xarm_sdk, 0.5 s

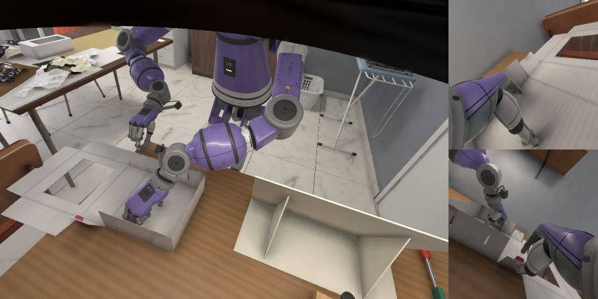R 417 -109 74, 47 18 -86, 85 17 50, 12, tips 15 28 124, 15 66 125, 6 43 74, -10 40 66. L 582 58 13, -2 -11 -99, -97 23 -1, 67, tips 14 11 122, 15 -99 125, 6 -43 74, -10 -40 66. Base. Camera 797 402 607, -67 -34 -66, -52 85 10
right.set_servo_cartesian([416.7, -109.0, 74.1, 150.1, -4.2, 103.9])
right.set_gripper_position(106)
right.move_thumb(14.9, 27.6, 124.5)
right.move_index(15.3, 66.0, 125.2)
right.move_middle(6.3, 43.2, 73.8)
right.move_ring(-9.8, 40.4, 65.9)
left.set_servo_cartesian([582.2, 57.9, 12.6, -179.4, -6.3, -103.4])
left.set_gripper_position(593)
left.move_thumb(14.4, 10.8, 122.3)
left.move_index(15.3, -99.3, 125.5)
left.move_middle(6.4, -43.0, 74.1)
left.move_ring(-9.7, -40.1, 66.2)
base.move(0.0, 0.0, 0.0)

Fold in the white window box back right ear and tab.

right.set_servo_cartesian([417.8, -112.4, 72.4, 150.0, -3.6, 103.9])
right.set_gripper_position(37)
right.move_thumb(14.9, 34.0, 124.5)
right.move_index(15.3, 61.9, 125.2)
right.move_middle(6.2, 43.4, 74.1)
right.move_ring(-9.8, 40.7, 65.5)
left.set_servo_cartesian([578.2, 58.9, -1.0, -179.3, -6.3, -103.0])
left.set_gripper_position(463)
left.move_thumb(19.3, 8.4, 122.5)
left.move_index(15.3, -91.6, 127.1)
left.move_middle(6.4, -43.1, 73.4)
left.move_ring(-9.7, -39.7, 66.2)
base.move(0.0, -0.1, 0.0)
